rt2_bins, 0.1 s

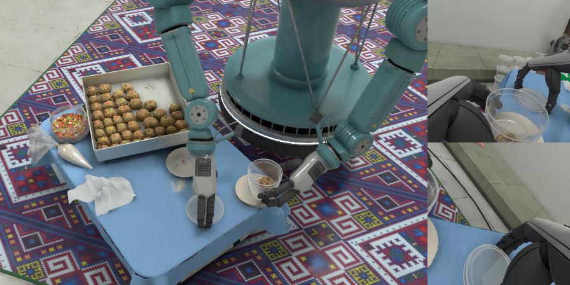R 523 -131 14, 2 0 -100, 97 26 2, 83, tips 15 -2 124, 21 95 126, 4 96 125. L 435 -4 40, -3 -78 -62, -100 3 0, 69, tips 15 -5 125, 21 -90 126, 4 -89 125. Camera 1102 39 851, -67 -18 -72, -28 96 2

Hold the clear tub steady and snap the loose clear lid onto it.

0 128 128 129 128 128 128 73 128 128 128 128 128 128 128 128 128 128 128 128 128 128 128 111 128 128 128 128 128 128 128 128 128
